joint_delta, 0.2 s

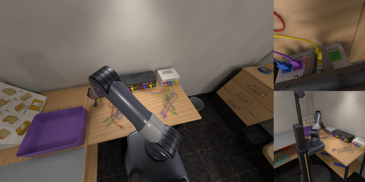R joints -43 62 72 -38 29 70, 551 371 55, 47 3 -88, -7 100 -1, 14. Torso joints 552. Base. Head -12 53. Camera 14 140 770, 59 -12 -80, -20 -98 0

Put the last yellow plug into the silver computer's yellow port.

R503504490506503491487 B500500500
